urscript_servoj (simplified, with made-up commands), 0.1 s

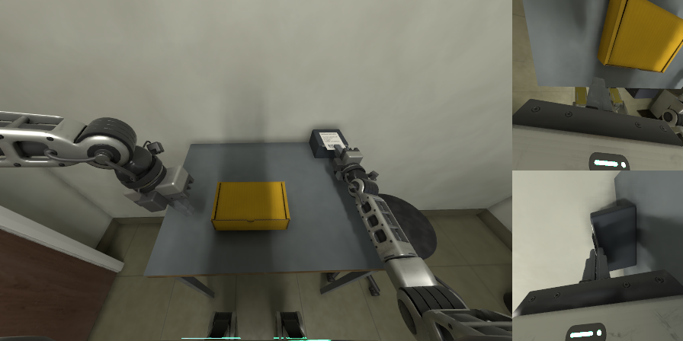R joints 12 18 -4 77 -141 4 -111, 624 -313 878, 100 2 -8, -8 0 -100, 0. L joints 111 59 -124 132 -86 56 -112, 319 161 947, 0 -28 -96, 1 -96 28, 0. Torso joints 438. Base. Head 0 48. Camera 119 0 1310, 67 0 -74, 0 -100 0
right: servoj([0.2134, 0.3072, -0.0681, 1.3525, -2.4555, 0.0705, -1.9432])
right: rq_move(255)
left: servoj([1.9394, 1.0268, -2.1685, 2.3059, -1.4985, 0.9786, -1.9587])
left: rq_move(255)
set_torso([0.438])
set_base([0.000, 0.000, 0.0000])
set_head([-0.0013, 0.8366])

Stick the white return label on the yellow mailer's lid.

right: servoj([0.1841, 0.2991, -0.0456, 1.3911, -2.4643, 0.0921, -1.9464])
left: servoj([1.9407, 1.0209, -2.1667, 2.3084, -1.5117, 0.9777, -1.8959])
set_base([0.000, 0.000, -0.0001])
